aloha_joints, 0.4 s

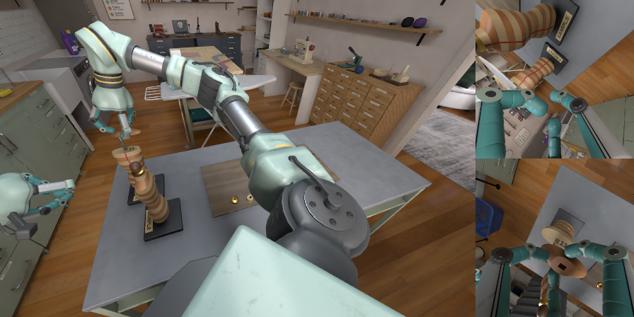R joints 98 39 -77 70 -126 118 -56, 622 -274 287, 16 18 -97, -64 -73 -24, 32, tips 0 -19 131, 24 11 133, -24 11 133. L joints 71 13 -51 95 -142 102 149, 562 -74 242, 24 -59 -77, -29 71 -64, 9, tips 0 0 147, 17 -9 108, -16 -10 108. Torso joints 416. Base. Head -59 42. Camera 71 -73 598, 38 -63 -67, -85 -52 0
[1.232, 0.229, -0.886, 1.652, -2.476, 1.772, 2.600, 0.07, 0.000, 0.000, 0.147, 0.017, -0.009, 0.108, -0.016, -0.010, 0.108, 1.710, 0.686, -1.343, 1.220, -2.198, 2.052, -0.979, 0.22, 0.000, -0.019, 0.131, 0.024, 0.011, 0.133, -0.024, 0.011, 0.133, 0.416, 0.000, 0.000, 0.000, -1.026, 0.735]

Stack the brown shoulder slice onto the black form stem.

[1.232, 0.228, -0.886, 1.653, -2.476, 1.773, 2.601, 0.07, 0.000, 0.000, 0.147, 0.017, -0.010, 0.108, -0.016, -0.009, 0.108, 1.718, 0.619, -1.352, 1.126, -2.202, 2.034, -0.998, 0.12, 0.000, -0.019, 0.131, 0.017, 0.010, 0.130, -0.018, 0.011, 0.130, 0.416, 0.000, 0.000, 0.000, -1.025, 0.735]
